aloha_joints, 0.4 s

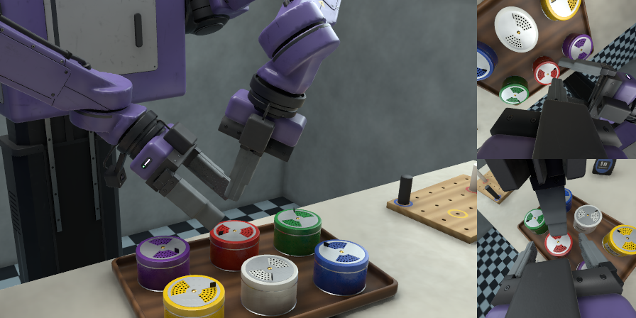R joints 113 35 49 134 7 52 -94, 441 -8 91, 60 49 -63, 63 -78 -1, 85. L joints 116 13 54 85 -14 -80 16, 467 1 118, -29 -20 -94, -76 -54 35, 0. Torso joints 688. Camera 947 -418 389, -71 62 -34, 65 76 2
[2.032, 0.233, 0.944, 1.489, -0.249, -1.388, 0.279, 0.00, 1.975, 0.605, 0.862, 2.347, 0.123, 0.905, -1.648, 0.90, 0.688]

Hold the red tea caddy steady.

[2.019, 0.227, 0.946, 1.491, -0.259, -1.379, 0.257, 0.00, 1.929, 0.615, 0.855, 2.337, 0.013, 0.907, -1.628, 0.90, 0.688]
